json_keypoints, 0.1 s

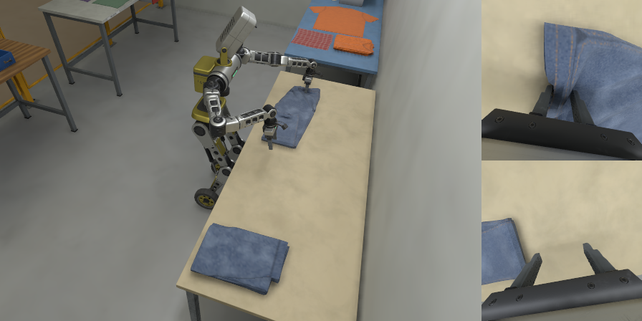R 439 -289 957, 20 0 -98, -2 -100 0, 80. L 517 521 815, 1 -12 -99, -1 -99 12, 36. Base. Camera 630 -1663 2205, -18 67 -72, 95 30 4
{"right": {"points": [414.5, -288.5, 1074.0, 439.6, -238.6, 956.6, 437.9, -338.9, 956.5]}, "left": {"points": [516.2, 534.6, 934.5, 516.6, 492.9, 818.5, 517.3, 548.3, 812.0]}, "base": [0.0, 0.0, 0.000]}

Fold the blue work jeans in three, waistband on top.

{"right": {"points": [415.1, -288.0, 1074.0, 440.1, -238.1, 956.5, 438.4, -338.4, 956.4]}, "left": {"points": [517.0, 532.0, 929.1, 516.9, 491.6, 813.6, 517.5, 539.9, 806.9]}, "base": [-0.1, 0.1, 0.000]}
